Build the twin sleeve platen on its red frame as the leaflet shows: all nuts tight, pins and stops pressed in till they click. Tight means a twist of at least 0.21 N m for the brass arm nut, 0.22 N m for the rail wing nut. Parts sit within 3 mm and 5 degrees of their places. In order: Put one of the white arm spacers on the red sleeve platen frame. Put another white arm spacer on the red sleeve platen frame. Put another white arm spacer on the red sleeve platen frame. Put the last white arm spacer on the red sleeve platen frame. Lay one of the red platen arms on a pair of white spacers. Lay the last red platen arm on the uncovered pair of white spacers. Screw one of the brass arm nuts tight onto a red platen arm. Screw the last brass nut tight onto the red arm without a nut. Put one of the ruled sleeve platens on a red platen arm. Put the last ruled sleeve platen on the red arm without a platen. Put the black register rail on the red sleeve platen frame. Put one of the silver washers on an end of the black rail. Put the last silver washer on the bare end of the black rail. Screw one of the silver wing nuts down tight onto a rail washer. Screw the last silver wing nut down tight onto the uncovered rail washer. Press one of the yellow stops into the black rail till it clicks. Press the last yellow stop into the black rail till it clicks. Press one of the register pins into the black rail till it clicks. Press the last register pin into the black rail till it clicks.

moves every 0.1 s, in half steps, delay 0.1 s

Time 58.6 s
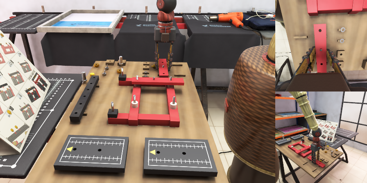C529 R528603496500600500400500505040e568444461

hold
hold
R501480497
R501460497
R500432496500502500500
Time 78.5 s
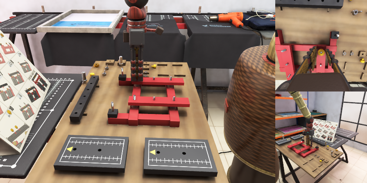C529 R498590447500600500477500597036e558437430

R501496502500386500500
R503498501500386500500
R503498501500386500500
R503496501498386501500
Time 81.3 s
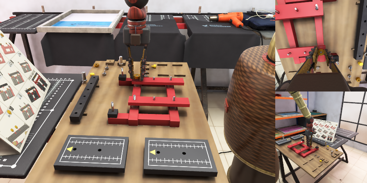C529 R498590447500600500405500530025e558437430

R500496500500618500500
R500496500500618500500
R500496500498616501500
R500496500498616501500
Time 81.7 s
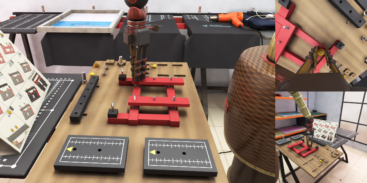C529 R498590447500600500458500591025e558437430

R499496498500616500500
R499496498500616500500
R499496498498616501500
R499496498499618503500
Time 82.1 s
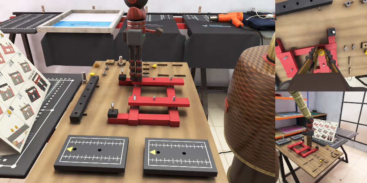C529 R498590447501600500539500592025e557437430

R499496498501618502500
R499496498500616500500
R499496498498616501500
R499496498500616500500
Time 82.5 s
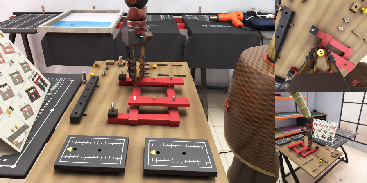C529 R498590447500600500595500533025e558437430

R499496498501618502500
R499496498501618502500
R497496499500616500500
R498496501500616500500
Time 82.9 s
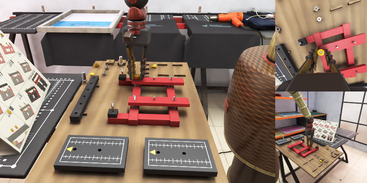C529 R498590447501600500587499452025e557437430

R498496501501616502500
R498496501501616502500
R498496501501616502500
R498496501501610502511
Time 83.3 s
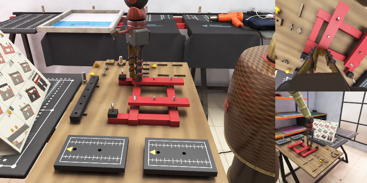C529 R498590447500600500523499403025e557437430

R498496501501572502500
hold
hold
hold
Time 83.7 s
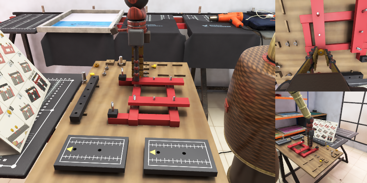C529 R497590447500600500492500400029e558437430

hold
R504496500500492500500
R504496500500452500500
R503498501500406500500
